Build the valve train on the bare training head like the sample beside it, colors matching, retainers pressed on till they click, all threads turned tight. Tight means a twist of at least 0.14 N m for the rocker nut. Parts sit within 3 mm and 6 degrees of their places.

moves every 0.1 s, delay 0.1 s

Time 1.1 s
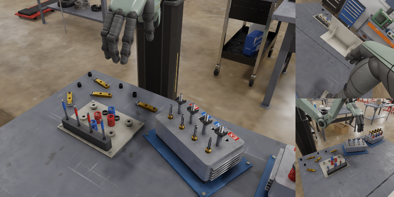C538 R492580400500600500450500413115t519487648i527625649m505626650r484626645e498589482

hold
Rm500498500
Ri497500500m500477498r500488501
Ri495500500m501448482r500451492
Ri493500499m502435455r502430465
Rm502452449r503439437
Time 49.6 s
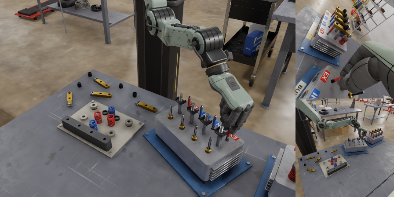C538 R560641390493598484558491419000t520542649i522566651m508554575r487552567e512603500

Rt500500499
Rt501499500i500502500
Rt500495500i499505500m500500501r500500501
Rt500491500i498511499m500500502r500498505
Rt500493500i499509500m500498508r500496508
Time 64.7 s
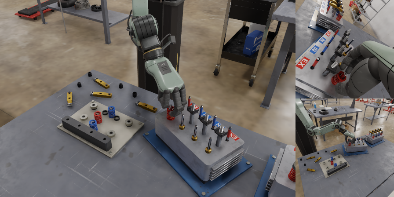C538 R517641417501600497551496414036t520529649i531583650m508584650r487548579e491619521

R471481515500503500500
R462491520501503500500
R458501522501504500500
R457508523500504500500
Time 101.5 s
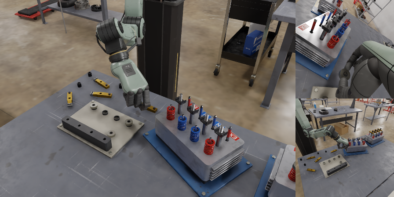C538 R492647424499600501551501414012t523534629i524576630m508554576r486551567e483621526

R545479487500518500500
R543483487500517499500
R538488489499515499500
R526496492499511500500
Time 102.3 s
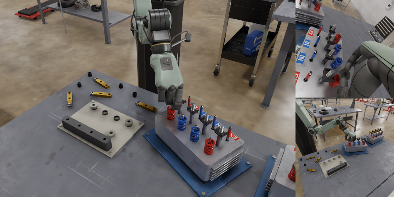C538 R518639415500600500518500402012t523534629i524576630m508554576r486551567e495618521

hold
R500500500
hold
R499502500502500501500
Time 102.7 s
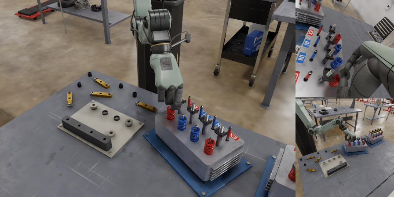C538 R518639416500600500518500402012t523534629i524576630m508554576r486551567e495619521

R499504500503500501500
R499505500502500501500
R499505500
R500505500
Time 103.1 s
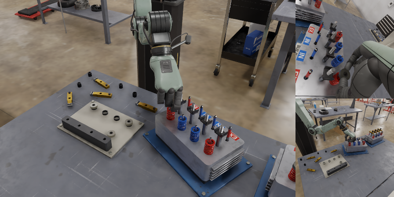C538 R517641416498600503518503402012t523534629i524576630m508554576r486551567e495618520

R500505500
R500506500
R500507500
R500506500
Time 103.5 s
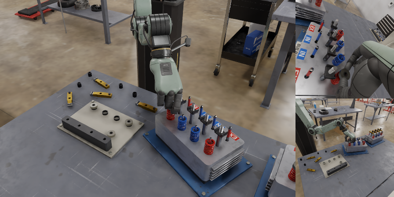C538 R517643416498600503518503402012t522535629i524576630m508554576r486551567e495618521

R500505500
R500503500
hold
hold
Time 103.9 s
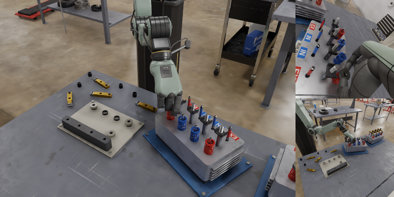C538 R517645416498600502518503402012t522535629i524576630m508554576r486551567e495619522

Rt500502499i500497499
Rt500501500i500499500
Rt500499500i500501500
hold
Rt500498500i500501500
Ri500501500
Rt500494500i499506500m500500501r500500501
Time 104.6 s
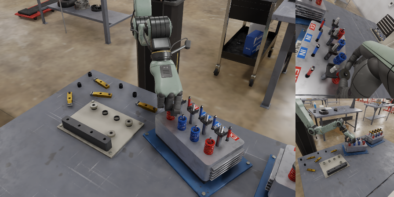C538 R517645416498600502518503402014t522533629i523578631m508554576r486551567e495619522

Rm500499506r500498506
Rt500496500m500500507r501499506
Rt500501500m500500507r501499506
R498498500500502500500m500500507r500499507
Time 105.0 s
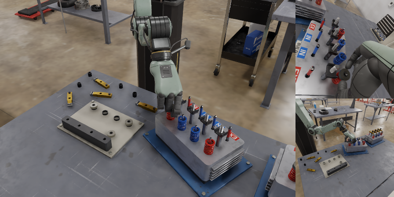C538 R517645416498600502518503402022t522527629i523584631m508553582r486550572e495619522

R496496500500505500500m500499506r500499506
R491496501500511500500
R485499502500517500500r500500502
R481503502500522500500m500500501
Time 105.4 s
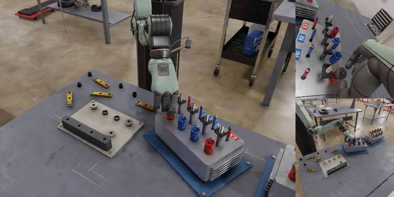C538 R514644416499600503506503400020t522529629i523584631m508552589r486549579e495619522

R477506502500526500500
R475507502500529500500
R475509502500530501500
R475510502500530501500
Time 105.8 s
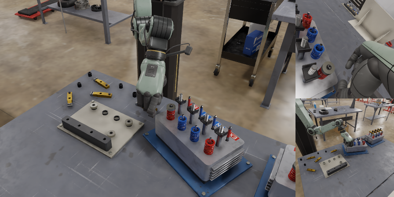C538 R504646417501600503465503406020t522530629i522584631m508553589r486549580e495620524

R475510502499530501500
R474509502499530501500
R474510502500530501500
R474511502500530501500
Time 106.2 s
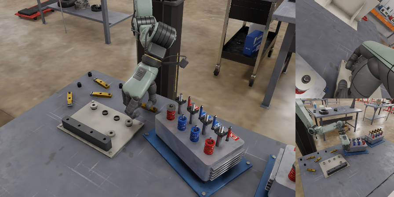C538 R493651418502600501427502432020t522529629i522584631m508553589r486549580e496619523

R474511502500530501500
R474511502500530501500
R475513502501530501500
R475515502501530501500
